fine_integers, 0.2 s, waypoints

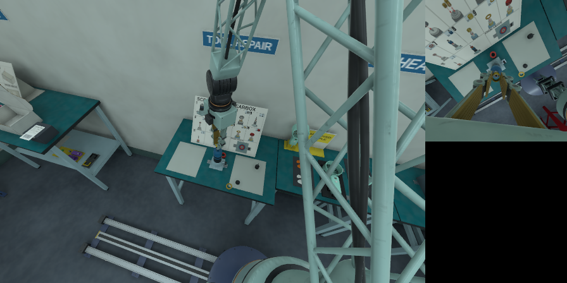R 535 351 212, 0 0 -100, -63 -77 0, 25. Camera 52 232 864, 58 18 -79, 29 -96 0
53486,35149,21165,-29546,10576,-6,2494

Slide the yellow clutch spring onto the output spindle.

53494,35083,20694,-29545,10580,-3,1329
